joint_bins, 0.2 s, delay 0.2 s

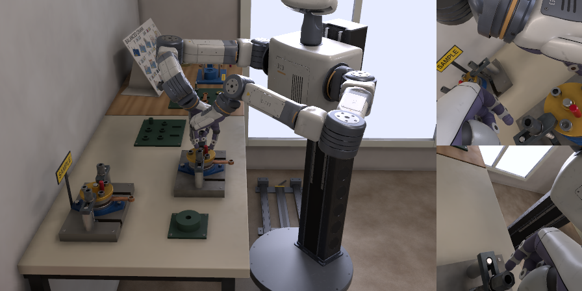R joints 97 28 -96 96 128 -106 -118, 417 -113 131, -1 0 -100, -99 -16 0, 18, tips 15 24 124, 15 70 125, 6 43 74, -10 40 66, -22 39 60. L joints 93 36 -83 116 71 -68 42, 497 18 165, 1 0 -100, -74 67 -1, 17, tips 15 -24 125, 15 -70 125, 6 -43 74, -10 -40 66, -21 -39 60. Torso joints 645. Camera 1179 1046 842, -51 -71 -48, -81 59 -1

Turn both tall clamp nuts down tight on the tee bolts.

128 129 128 128 128 128 127 47 128 128 128 128 128 128 128 128 128 128 128 128 128 128 128 124 126 125 128 121 130 130 46 128 128 128 128 128 128 128 128 128 128 128 128 128 128 128 128
